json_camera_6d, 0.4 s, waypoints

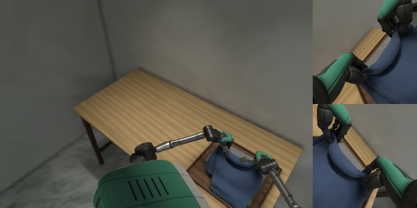R 516 319 1150, 9 67 74, 34 -72 61, 3, tips 19 31 125, 22 50 126, 7 49 126, -12 46 120, -28 49 109. L 387 249 1239, 14 71 69, -89 40 -23, 2, tips 18 -36 124, 22 -54 127, 1 -52 126, -13 -49 123, -28 -49 110. Base. Camera 1930, -5 -74 -67
{"right": {"position": [0.516, 0.319, 1.150], "rotation": [-0.937, -0.192, 0.291, 0.337, -0.719, 0.608], "gripper": 0.003, "thumb": [0.019, 0.031, 0.125], "index": [0.022, 0.050, 0.126], "middle": [0.007, 0.049, 0.126], "ring": [-0.012, 0.046, 0.120], "little": [-0.028, 0.049, 0.109]}, "left": {"position": [0.387, 0.249, 1.239], "rotation": [0.441, 0.582, -0.683, -0.887, 0.399, -0.233], "gripper": 0.002, "thumb": [0.018, -0.036, 0.124], "index": [0.022, -0.054, 0.127], "middle": [0.001, -0.052, 0.126], "ring": [-0.013, -0.049, 0.123], "little": [-0.028, -0.049, 0.110]}, "base": [0.000, 0.000, 0.000]}

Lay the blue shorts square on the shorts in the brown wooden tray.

{"right": {"position": [0.537, 0.314, 1.175], "rotation": [-0.937, -0.190, 0.293, 0.337, -0.713, 0.614], "gripper": 0.000, "thumb": [0.021, 0.072, 0.106], "index": [0.018, 0.028, 0.115], "middle": [0.005, 0.037, 0.119], "ring": [-0.012, 0.044, 0.120], "little": [-0.028, 0.050, 0.109]}, "left": {"position": [0.409, 0.244, 1.266], "rotation": [0.439, 0.585, -0.681, -0.890, 0.389, -0.239], "gripper": 0.000, "thumb": [0.020, -0.073, 0.106], "index": [0.018, -0.029, 0.115], "middle": [0.004, -0.041, 0.120], "ring": [-0.013, -0.046, 0.122], "little": [-0.028, -0.049, 0.110]}, "base": [0.000, 0.000, 0.000]}
